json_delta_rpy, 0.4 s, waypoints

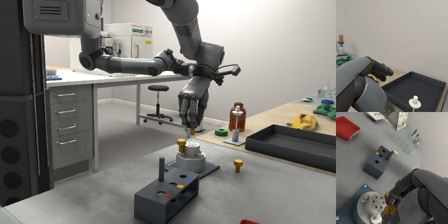R 454 -163 133, 0 0 -100, -63 -78 0, 18, tips 16 29 124, 25 62 124, 6 65 125, -14 43 57. L 541 152 216, 43 -64 -64, -90 -29 -32, 96, tips 17 13 122, 29 -106 123, 6 -107 125, -18 -107 121. Base. Camera 341 -972 337, 4 98 -21, 100 -3 4

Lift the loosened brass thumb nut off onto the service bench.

{"right": {"position": {"x": 0.1, "y": 0.1, "z": 1.3}, "rotation": {"roll": 0.0, "pitch": 0.1, "yaw": 0.0}, "grip": 0.04, "thumb": {"thumb_x": 0.1, "thumb_y": 3.5, "thumb_z": -1.4}, "index": {"index_x": -0.1, "index_y": 0.6, "index_z": 0.5}, "middle": {"middle_x": 0.0, "middle_y": -3.0, "middle_z": -1.0}, "ring": {"ring_x": 0.2, "ring_y": -2.1, "ring_z": 5.5}}, "left": {"position": {"x": 0.1, "y": -0.1, "z": -0.1}}}
